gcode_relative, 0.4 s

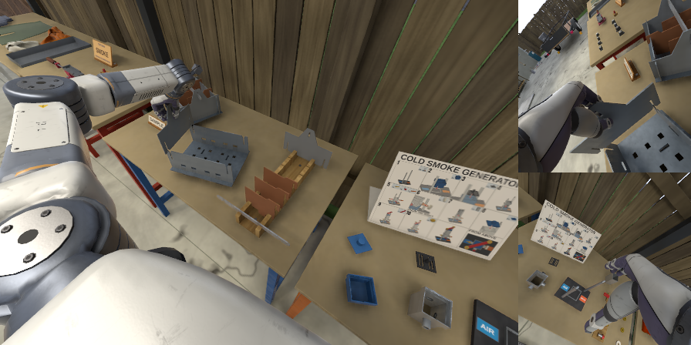R 363 -467 508, 0 0 -100, 100 0 0, 96, tips 15 -12 123, 21 106 124, 4 106 125, -13 107 122, -28 104 102. L 514 693 233, 1 7 -100, 8 -99 -7, 0, tips 15 -39 124, 21 -53 126, 4 -52 125, -12 -48 121, -28 -50 109. Head 33 50. Camera 115 43 716, 54 35 -77, 54 -84 0

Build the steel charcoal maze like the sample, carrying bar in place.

T2 G91 G1 X-0.3 Y-0.5 Z-31.2
